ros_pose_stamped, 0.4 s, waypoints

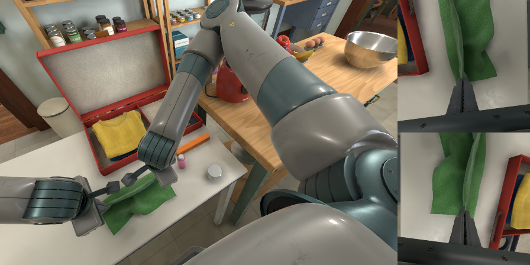R 438 -93 52, 30 0 -95, 95 1 30, 3. L 437 109 52, 30 0 -95, -95 0 -30, 3. Base. Camera 120 -43 625, 54 -36 -76, -55 -83 0
right_pose: {position: {x: 0.4378, y: -0.0927, z: 0.0524}, orientation: {x: 0.695, y: 0.702, z: 0.108, w: 0.110}}
right_gripper: {position: 0.0026}
left_pose: {position: {x: 0.4373, y: 0.1090, z: 0.0524}, orientation: {x: -0.700, y: 0.698, z: -0.107, w: 0.110}}
left_gripper: {position: 0.0025}
base: {forward: 0.0000, left: 0.0000, turn_left: 0.000}

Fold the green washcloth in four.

right_pose: {position: {x: 0.4137, y: -0.0922, z: 0.0268}, orientation: {x: 0.692, y: 0.698, z: 0.131, w: 0.128}}
right_gripper: {position: 0.0237}
left_pose: {position: {x: 0.4129, y: 0.1090, z: 0.0263}, orientation: {x: -0.697, y: 0.694, z: -0.128, w: 0.127}}
left_gripper: {position: 0.0237}
